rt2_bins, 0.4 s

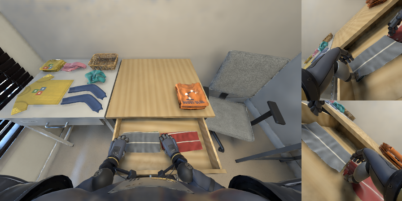R 310 -76 721, 33 15 -93, 88 30 36, 57, tips 15 11 124, 21 83 125, 4 83 125, -13 83 122, -27 86 109. L 283 143 777, 27 -3 -96, -96 9 -28, 42, tips 15 -18 125, 21 -75 125, 4 -75 126, -13 -76 121, -28 -78 109. Base. Head 0 52. Camera 125 0 1407, 61 0 -79, 0 -100 0

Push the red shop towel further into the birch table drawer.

0 128 128 124 128 128 128 102 128 128 128 128 128 128 128 128 128 128 128 128 128 128 128 128 128 128 128 128 128 141 128 128 128 128 128 128 128 128 128 128 128 128 128 128 128 128 128 128 128 128
